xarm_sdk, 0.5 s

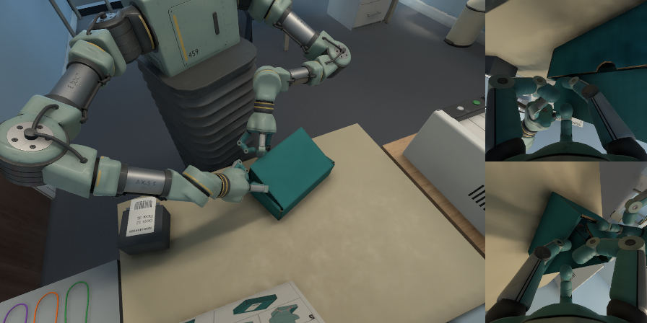R 443 -123 86, 0 67 -74, 0 74 67, 10, tips 0 1 145, 16 9 108, -16 9 108. L 391 -60 93, 40 -55 -73, 27 84 -48, 9, tips 0 1 147, 16 -9 108, -16 -9 108. Base. Camera 725 -347 704, -48 33 -81, 65 76 -7
right.set_servo_cartesian([443.1, -122.7, 85.9, 137.7, 0.3, 179.9])
right.set_gripper_position(60)
right.move_thumb(0.0, 1.3, 145.3)
right.move_index(16.5, 9.5, 108.3)
right.move_middle(-16.3, 9.3, 108.2)
left.set_servo_cartesian([390.6, -59.7, 92.6, -146.8, 29.0, 179.8])
left.set_gripper_position(56)
left.move_thumb(0.0, 0.7, 147.0)
left.move_index(16.2, -9.0, 107.9)
left.move_middle(-16.5, -9.1, 108.4)
base.move(0.0, 0.0, 0.0)

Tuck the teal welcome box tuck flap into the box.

right.set_servo_cartesian([442.1, -123.5, 75.5, 138.2, -0.2, 180.0])
right.set_gripper_position(172)
right.move_thumb(0.0, -30.4, 156.6)
right.move_index(16.9, 9.4, 107.8)
right.move_middle(-16.2, 9.5, 108.0)
left.set_servo_cartesian([396.7, -59.0, 85.8, -147.1, 28.7, 180.1])
left.set_gripper_position(63)
left.move_thumb(0.0, 2.1, 147.6)
left.move_index(16.2, -9.1, 107.8)
left.move_middle(-18.5, -7.1, 109.4)
base.move(0.0, 0.2, 0.0)
